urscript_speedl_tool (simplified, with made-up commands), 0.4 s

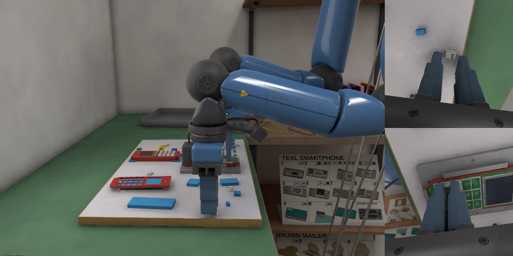R 74 265 851, 0 100 1, -100 0 8, 7. L 24 283 608, 0 100 0, -13 0 -99, 20. Base. Camera 322, -1 22 97, 100 3 0

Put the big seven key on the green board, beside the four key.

right: speedl(in_tool([-0.002, -0.001, -0.001, 0.00, 0.00, 0.00]), a=5)
right: rq_move(238)
left: speedl(in_tool([0.002, 0.000, 0.010, 0.00, 0.00, 0.02]), a=5)
left: rq_move(201)
set_base([0.000, 0.000, 0.000])
